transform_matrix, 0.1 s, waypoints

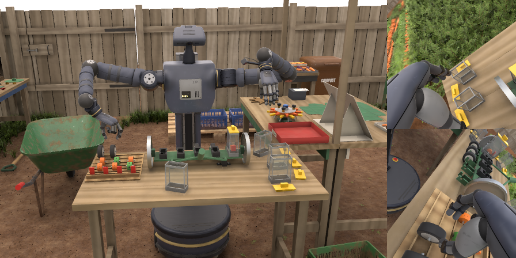R 334 -426 116, 0 0 -100, 3 100 0, 43, tips 15 18 124, 23 76 125, 6 76 125, -10 40 66, -22 39 59. L 466 321 315, 0 0 -100, -100 4 0, 96, tips 15 12 123, 21 -106 124, 4 -106 125, -13 -107 122, -28 -104 102. Base. Camera 2091 -179 750, -94 9 -33, 10 99 -1
right matrix: -0.999 0.034 0.003 0.334 0.034 0.999 0.002 -0.426 -0.003 0.002 -1.000 0.116; gripper: 0.043; thumb: 0.015 0.018 0.124; index: 0.023 0.076 0.125; middle: 0.006 0.076 0.125; ring: -0.010 0.040 0.066; little: -0.022 0.039 0.059
left matrix: -0.036 -0.999 -0.001 0.466 -0.999 0.036 0.005 0.321 -0.005 0.001 -1.000 0.315; gripper: 0.096; thumb: 0.015 0.012 0.123; index: 0.021 -0.106 0.124; middle: 0.004 -0.106 0.125; ring: -0.013 -0.107 0.122; little: -0.028 -0.104 0.102
base: 0.000 0.000 0.000

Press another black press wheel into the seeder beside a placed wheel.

right matrix: -0.999 0.034 0.003 0.334 0.034 0.999 0.002 -0.426 -0.003 0.002 -1.000 0.068; gripper: 0.027; thumb: 0.015 0.024 0.124; index: 0.023 0.065 0.125; middle: 0.006 0.067 0.125; little: -0.021 0.039 0.059
left matrix: -0.035 -0.999 -0.001 0.467 -0.999 0.035 0.005 0.321 -0.005 0.001 -1.000 0.315
